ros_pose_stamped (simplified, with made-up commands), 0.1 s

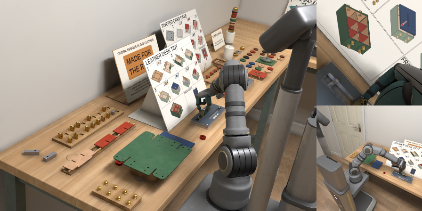R 339 -401 37, -9 -7 -99, 100 -4 -8, 3, tips 13 27 104, 14 49 105, 6 38 53. Base. Camera -196 1185 887, 38 -80 -46, -87 -48 12
pose: {position: {x: 0.3390, y: -0.4005, z: 0.0370}, orientation: {x: -0.720, y: -0.692, z: 0.056, w: 0.004}}
gripper: {position: 0.0035}
thumb: {thumb_x: 0.0133, thumb_y: 0.0271, thumb_z: 0.1044}
index: {index_x: 0.0136, index_y: 0.0486, index_z: 0.1052}
middle: {middle_x: 0.0058, middle_y: 0.0378, middle_z: 0.0529}
base: {forward: 0.0000, left: 0.0000, turn_left: 0.000}

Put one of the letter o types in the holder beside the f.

pose: {position: {x: 0.3358, y: -0.4031, z: 0.0338}, orientation: {x: -0.722, y: -0.691, z: 0.023, w: -0.029}}
gripper: {position: 0.0004}
thumb: {thumb_x: 0.0148, thumb_y: 0.0394, thumb_z: 0.1005}
index: {index_x: 0.0153, index_y: 0.0378, index_z: 0.1013}
middle: {middle_x: 0.0057, middle_y: 0.0373, middle_z: 0.0536}
base: {forward: 0.0002, left: 0.0002, turn_left: 0.000}
